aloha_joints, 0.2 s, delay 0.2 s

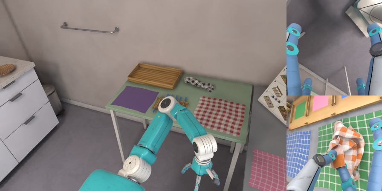R joints 90 39 -74 86 61 -48 -137, 643 -17 130, 63 43 -65, -53 -37 -76, 0, tips 0 -2 124, 75 0 121, 0 6 126, -75 0 121. L joints 117 102 -83 128 -58 99 -39, 311 356 228, 0 0 -100, 0 -100 0, 126, tips 0 73 123, 73 0 123, 0 -73 123, -73 0 123. Torso joints 327. Base. Camera 366 -174 1095, -37 69 -62, 91 41 -9
[2.047, 1.786, -1.454, 2.232, -1.009, 1.720, -0.678, 1.00, 0.000, 0.073, 0.123, 0.073, 0.000, 0.123, 0.000, -0.073, 0.123, -0.073, 0.000, 0.123, 1.574, 0.677, -1.283, 1.497, 1.061, -0.841, -2.396, 0.00, 0.000, -0.002, 0.124, 0.075, 0.000, 0.121, 0.000, 0.006, 0.126, -0.075, 0.000, 0.121, 0.327, 0.000, 0.000, 0.000]

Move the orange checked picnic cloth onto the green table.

[2.047, 1.786, -1.454, 2.232, -1.009, 1.720, -0.678, 1.00, 0.000, 0.073, 0.123, 0.073, 0.000, 0.123, 0.000, -0.073, 0.123, -0.073, 0.000, 0.123, 1.654, 0.663, -1.248, 1.422, 1.175, -0.887, -2.482, 0.00, 0.000, 0.033, 0.091, 0.075, 0.000, 0.122, 0.000, -0.041, 0.072, -0.075, 0.000, 0.122, 0.327, 0.000, 0.000, 0.000]
